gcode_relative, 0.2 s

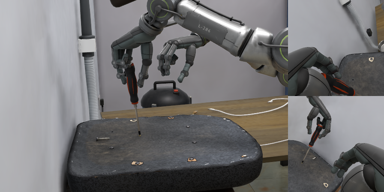R 829 -82 374, 27 41 -87, 70 54 47, 44, tips 18 24 148, 28 86 149, 8 86 149, -12 48 79, -26 47 71. L 915 173 411, 10 -1 -99, -81 58 -9, 34, tips 18 -30 148, 28 -82 149, 8 -82 149, -12 -48 78, -26 -46 70. Camera 677 1450 672, 16 -96 -23, -99 -15 -4

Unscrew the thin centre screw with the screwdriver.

T1 G91 G1 X0.0 Y-0.1 Z0.0 A0.0 B0.0 C0.0 S44.3
T2 G91 G1 X0.0 Y-0.1 Z0.0 A0.0 B0.0 C0.0 S32.3
T2 M100 (thumb) 0.0 -1.6 0.2
T2 M100 (index) 0.1 1.4 -0.1
T2 M100 (middle) 0.0 1.9 0.0
